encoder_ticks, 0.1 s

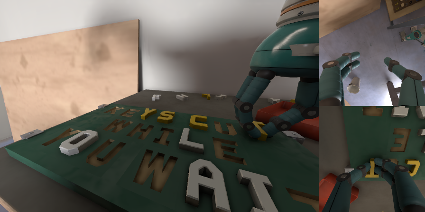R joints 108 58 -74 126 90 -85 -2, 394 -81 34, 2 4 -100, -8 100 4, 5, tips 0 -10 145, 12 13 146, -12 11 147. L joints 80 142 -76 98 -58 78 -139, 251 636 152, 0 0 -100, -43 -90 0, 56, tips 0 37 145, 12 -35 147, -12 -36 146. Torso joints 387. Base. Camera 183 31 132, 88 32 -34, 34 -94 0
3272,2705,1208,3479,3075,1086,2021,5,0,-10,145,12,13,146,-12,11,147,2961,3667,1180,3167,1393,2934,466,56,0,37,145,12,-35,147,-12,-36,146,387,0,0,2048

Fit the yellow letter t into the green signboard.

3269,2705,1206,3479,3072,1088,2021,0,0,-9,145,12,12,146,-12,10,147,2960,3667,1181,3167,1393,2934,467,56,0,37,145,12,-36,147,-12,-36,146,387,0,0,2048
